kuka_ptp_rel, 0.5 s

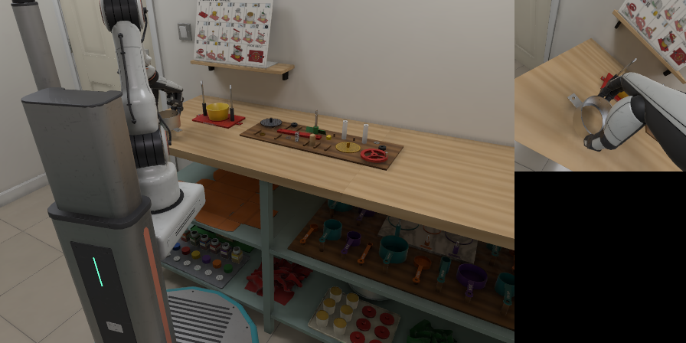R joints -31 8 116 -57 42 66, 581 223 941, 0 -1 -100, 98 -22 0, 97, tips 21 6 177, 34 124 178, 9 124 178, -14 58 81, -31 59 73. Torso joints 468. Base. Camera -795 -582 1495, 84 25 -48, 27 -96 -3

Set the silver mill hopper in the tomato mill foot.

PTP_REL {A1 8.92, A2 -1.57, A3 -10.88, A4 15.59, A5 3.20, A6 -29.10}
GRIP(82.4)
SET_ring({ring_x 0.5, ring_y 2.9, ring_z -1.1})
SET_little({little_x -0.6, little_y 0.9, little_z -0.5})
